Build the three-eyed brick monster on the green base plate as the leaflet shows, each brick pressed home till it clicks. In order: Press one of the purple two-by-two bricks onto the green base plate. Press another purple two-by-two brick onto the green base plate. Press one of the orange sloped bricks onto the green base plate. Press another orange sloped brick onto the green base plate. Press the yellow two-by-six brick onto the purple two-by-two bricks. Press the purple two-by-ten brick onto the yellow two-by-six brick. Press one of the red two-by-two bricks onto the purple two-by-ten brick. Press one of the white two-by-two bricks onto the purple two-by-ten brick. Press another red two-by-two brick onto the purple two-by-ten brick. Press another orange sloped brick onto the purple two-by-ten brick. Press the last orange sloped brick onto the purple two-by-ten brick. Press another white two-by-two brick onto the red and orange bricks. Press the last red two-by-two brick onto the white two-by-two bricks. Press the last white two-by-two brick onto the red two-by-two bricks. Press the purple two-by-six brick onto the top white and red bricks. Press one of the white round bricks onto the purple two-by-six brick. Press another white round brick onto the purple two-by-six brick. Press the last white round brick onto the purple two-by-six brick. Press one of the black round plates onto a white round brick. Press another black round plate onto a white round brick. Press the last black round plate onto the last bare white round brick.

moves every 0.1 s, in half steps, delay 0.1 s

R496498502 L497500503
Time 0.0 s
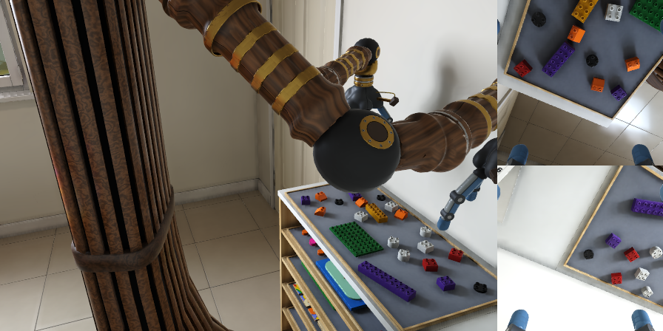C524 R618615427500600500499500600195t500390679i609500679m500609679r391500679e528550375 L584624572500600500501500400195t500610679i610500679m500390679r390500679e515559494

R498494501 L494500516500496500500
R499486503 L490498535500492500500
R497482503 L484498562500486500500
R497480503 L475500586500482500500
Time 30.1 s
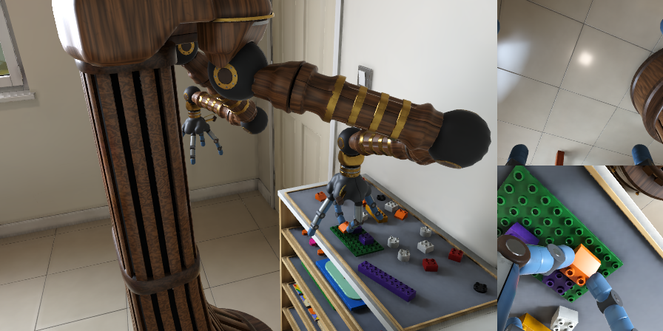C524 R566678524500600500468500595025t500478677i621500675m500523677r377500675e590571429 L427687705500600499599500490195t500610679i610500679m500390679r390500679e496623628

hold
R500500500
hold
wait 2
R501506497502498499500
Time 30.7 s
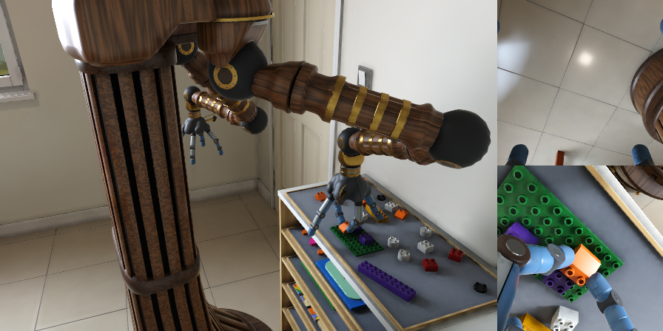C524 R566678524500600500469500595025t500478677i621500675m500523677r377500675e590571430 L427687705500600499599500490195t500610679i610500679m500390679r390500679e496623628

R504510498
R502508499
hold
R499502498
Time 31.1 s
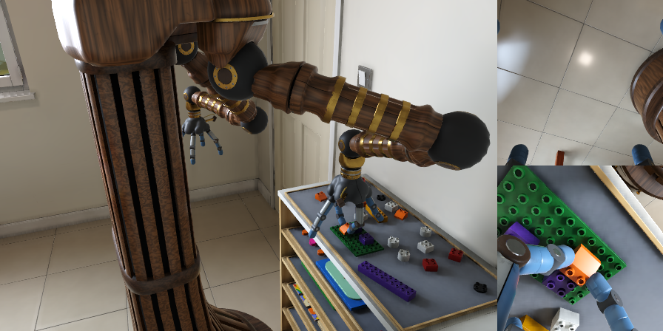C524 R567680524500600500468500595025t500478677i621500675m500523677r377500675e590572429 L427687705500600499599500490195t500610679i610500679m500390679r390500679e495623628

hold
R499502498
R499504498
R499508498
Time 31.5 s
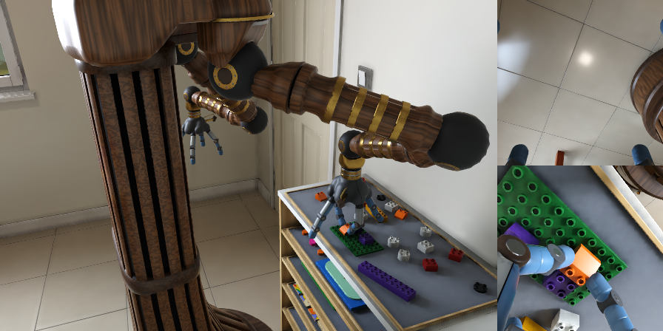C524 R567681524500600500468500595025t500478676i621500675m500522677r377500675e590572429 L427687705500600499599500490195t500610679i610500679m500390679r390500679e496623628

R497512499
R497516499
R499518498
hold
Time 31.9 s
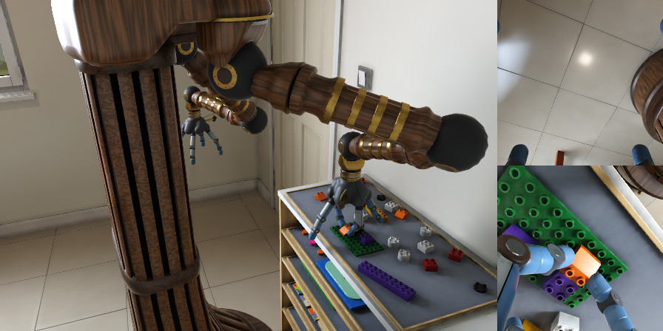C524 R567682524500600500468500595024t500478676i621500675m500522676r377500675e590573430 L427687705500600499599500490195t500610679i610500679m500390679r390500679e496623628

hold
R499508498t500518490m500473484r495500497
R499502498t500506497m500490496r498500499
R499502498t500499500m500500501r499500500
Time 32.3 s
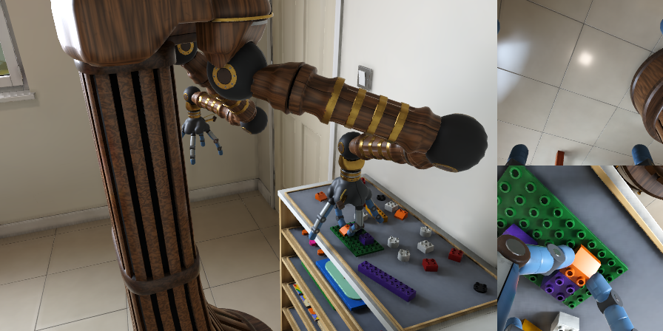C524 R567682524500600500468500595025t500478677i621500675m500522676r376500674e590573430 L427687705500600499599500490195t500610679i610500679m500390679r390500679e496623628

R499502498m500501500r501500500
Rt500499499m500502499
R499496498t500498499m500502499r502500501
R498474501500498500500t500496500i505500497m500504500r499500500
